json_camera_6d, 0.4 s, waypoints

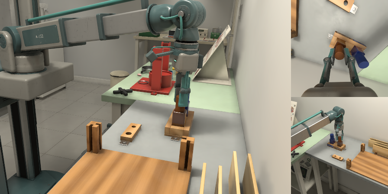R 100 6 734, -4 95 32, -20 -32 92, 26. Camera 345, 4 -94 -33
{"arm": {"position": [0.100, 0.006, 0.734], "rotation": [-0.979, 0.024, -0.203, -0.200, -0.324, 0.925], "gripper": 0.026}}

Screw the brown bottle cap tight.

{"arm": {"position": [0.101, 0.006, 0.734], "rotation": [-0.932, -0.157, 0.327, 0.360, -0.287, 0.888], "gripper": 0.000}}
